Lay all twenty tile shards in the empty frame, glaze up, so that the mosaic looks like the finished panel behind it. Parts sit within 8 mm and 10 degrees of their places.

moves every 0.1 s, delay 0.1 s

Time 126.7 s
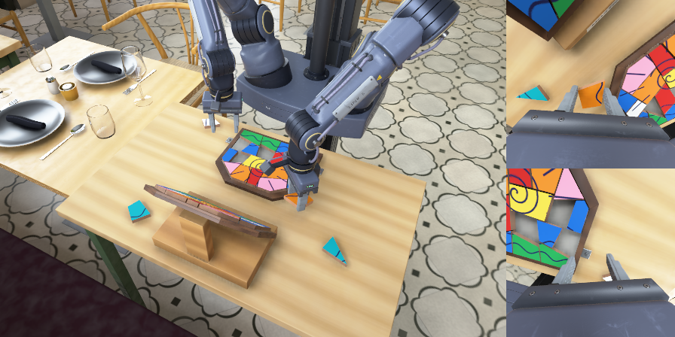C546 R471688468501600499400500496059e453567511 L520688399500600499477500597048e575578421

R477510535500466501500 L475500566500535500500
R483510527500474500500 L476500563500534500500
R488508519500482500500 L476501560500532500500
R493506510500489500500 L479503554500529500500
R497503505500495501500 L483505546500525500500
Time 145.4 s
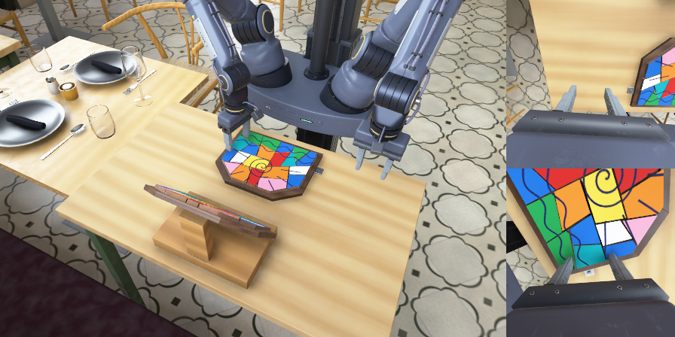C546 R482695459500600500435500424069e450575496 L567670403500600500415500552053e601560451

hold
R500496501
R500491501
R499484501
R495478502500502500500
R485475504500506500500
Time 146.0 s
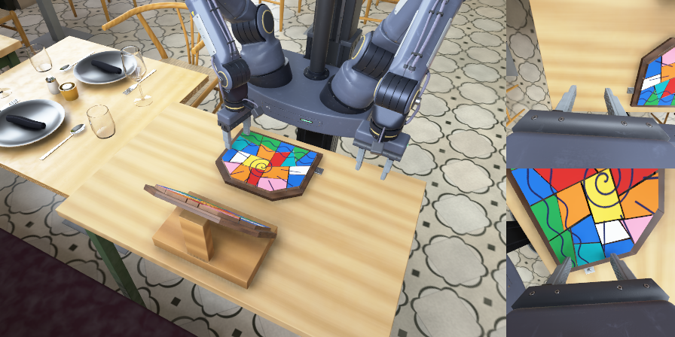C546 R482693459500600500435500424074e450574499 L567670403500600500415500553053e601560451

R472476507500511500500
R460478510500517500500
R452480512500520500500
R447481513500522500500
R446481512500522500500
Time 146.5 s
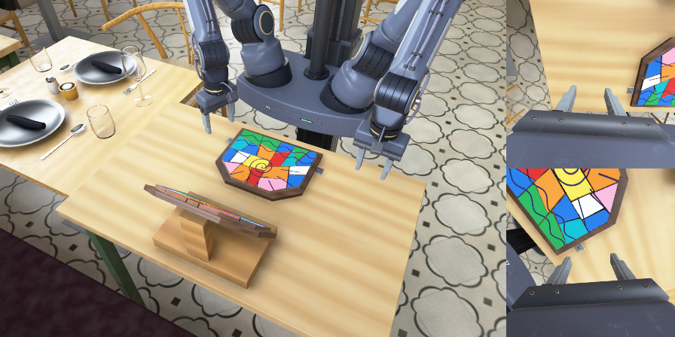C546 R469681462501600500422500437074e449567517 L567670403500600500415500553053e601560451

R450483512500521501500
R456485510500519501500
R466489509500514500500
R475491506500510500500
R484494504500507501500e498501506
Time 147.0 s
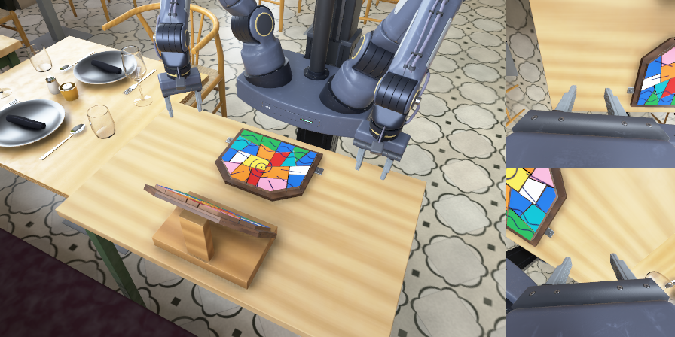C546 R442672469501600499404500471074e450564529 L567670403500600500415500552053e601560451

R492496502500504501500
R497499502
R499499501
hold
hold
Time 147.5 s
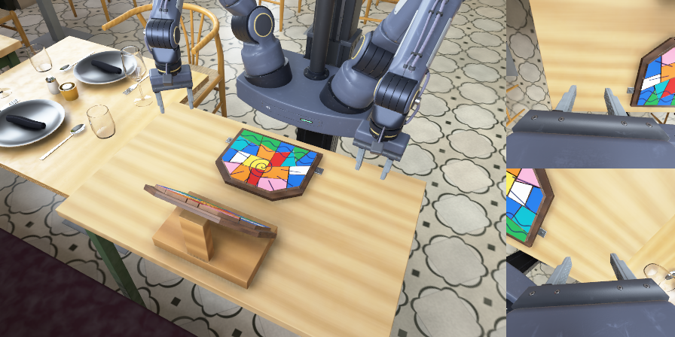C546 R438670470500600499403500478074e450564531 L567670403500600500415500553053e601560451

hold
hold
hold
hold
hold
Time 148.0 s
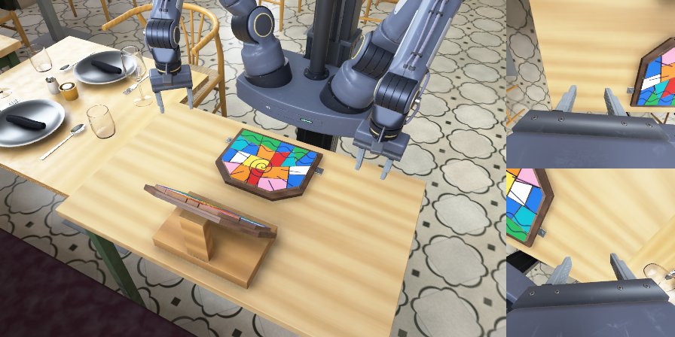C546 R438670470500600500403500478074e450564531 L567670403500600500415500553053e601560451

hold
hold
hold
hold
hold
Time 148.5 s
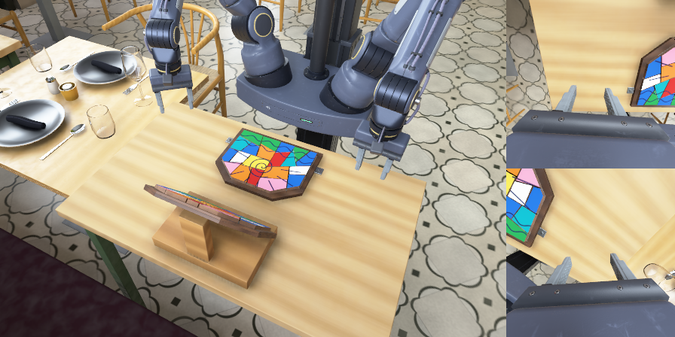C546 R438670470500600500403500478074e450564531 L567670403500600500415500553053e601560451

done
